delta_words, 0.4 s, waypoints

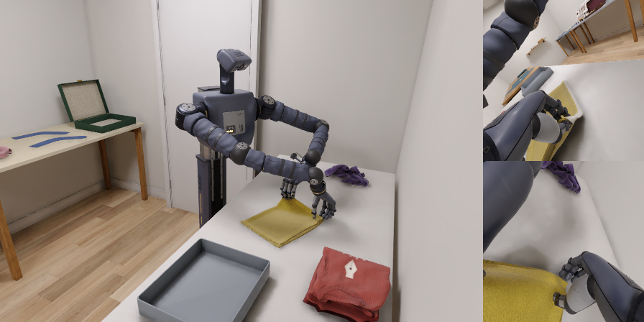R 354 715 1197, -15 98 -9, 83 18 52, 32, tips 15 23 124, 21 70 125, 4 70 125, -12 70 121, -28 72 109. L 225 676 1300, -17 98 -13, 77 21 60, 0, tips 18 -44 122, 23 -59 126, 3 -58 126, -13 -51 122, -27 -53 109. Base. Camera 742, 1 36 93, 100 -2 0

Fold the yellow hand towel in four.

R left 9 up 2 away 8 tipnear 2 tipleft 3 open 6t500498500i500504500m500504500r500503500l500504500 L right 0t501478488i496518493m501509495r500500500l500500500 B500500500
